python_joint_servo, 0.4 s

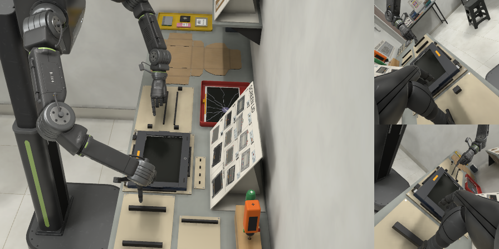R joints 21 60 -49 66 -68 65 69, 382 -399 86, 0 0 -100, 0 100 0, 61, tips 13 -11 103, 13 89 104, 5 37 62, -8 34 55, -18 33 50. L joints 52 38 -99 92 84 -30 -45, 384 61 86, 0 0 -100, 0 100 0, 60, tips 13 10 103, 13 -89 104, 6 -37 62, -8 -34 56, -18 -33 50. Torso joints 925. Base. Camera 558 -1561 1340, -2 77 -64, 100 4 2
right.servo_j([0.366, 1.051, -0.849, 1.158, -1.178, 1.136, 1.209])
right.gripper.move(0.061)
right.move_thumb(0.013, -0.011, 0.103)
right.move_index(0.013, 0.089, 0.104)
right.move_middle(0.005, 0.037, 0.062)
right.move_ring(-0.008, 0.034, 0.055)
right.move_little(-0.018, 0.033, 0.050)
left.servo_j([0.914, 0.660, -1.731, 1.611, 1.474, -0.530, -0.793])
left.gripper.move(0.060)
left.move_thumb(0.013, 0.010, 0.103)
left.move_index(0.013, -0.089, 0.104)
left.move_middle(0.006, -0.037, 0.062)
left.move_ring(-0.008, -0.034, 0.056)
left.move_little(-0.018, -0.033, 0.050)
torso.move(0.925)
base.move(0.000, 0.000, 0.000)

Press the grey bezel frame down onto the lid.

finish()
